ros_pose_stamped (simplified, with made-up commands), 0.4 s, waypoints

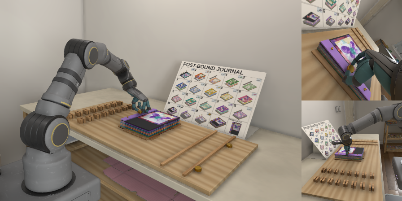R 525 60 889, 0 0 -100, 12 -99 0, 13, tips 17 21 91, 15 56 91, 5 38 53. Base. Camera -265 -634 1254, 75 60 -28, 64 -77 5
pose: {position: {x: 0.5252, y: 0.0599, z: 0.8895}, orientation: {x: -0.998, y: -0.062, z: 0.002, w: 0.001}}
gripper: {position: 0.0134}
thumb: {thumb_x: 0.0167, thumb_y: 0.0207, thumb_z: 0.0908}
index: {index_x: 0.0147, index_y: 0.0556, index_z: 0.0912}
middle: {middle_x: 0.0054, middle_y: 0.0378, middle_z: 0.0529}
base: {forward: 0.0000, left: 0.0000, turn_left: 0.000}

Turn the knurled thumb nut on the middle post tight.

pose: {position: {x: 0.5253, y: 0.0603, z: 0.8897}, orientation: {x: -0.843, y: -0.538, z: 0.004, w: 0.000}}
gripper: {position: 0.0138}
thumb: {thumb_x: 0.0152, thumb_y: 0.0207, thumb_z: 0.0908}
index: {index_x: 0.0147, index_y: 0.0570, index_z: 0.0912}
middle: {middle_x: 0.0054, middle_y: 0.0368, middle_z: 0.0574}
base: {forward: 0.0000, left: 0.0002, turn_left: 0.000}
